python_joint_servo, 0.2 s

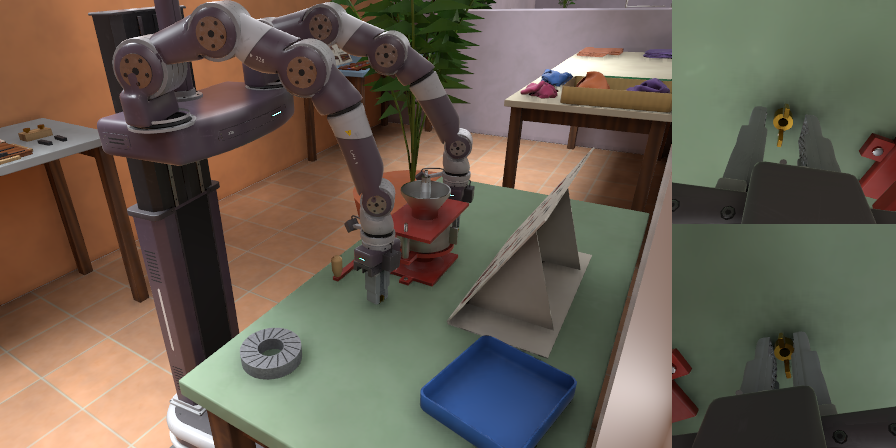R joints -17 69 33 59 -2 20 36, 461 -67 17, -1 -1 -100, -29 -96 1, 17. L joints 12 77 23 48 0 32 -9, 525 289 27, -1 0 -100, 5 -100 0, 29. Torso joints 849. Base. Camera 804 -874 622, -43 79 -44, 89 46 -4
right.servo_j([-0.299, 1.200, 0.568, 1.035, -0.028, 0.348, 0.624])
right.gripper.move(0.017)
left.servo_j([0.209, 1.351, 0.404, 0.838, -0.009, 0.554, -0.151])
left.gripper.move(0.029)
torso.move(0.849)
base.move(0.000, 0.000, 0.000)

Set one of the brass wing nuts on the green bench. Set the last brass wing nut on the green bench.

right.servo_j([-0.300, 1.192, 0.575, 1.042, -0.034, 0.335, 0.635])
right.gripper.move(0.030)
left.servo_j([0.208, 1.196, 0.444, 0.947, -0.008, 0.562, -0.152])
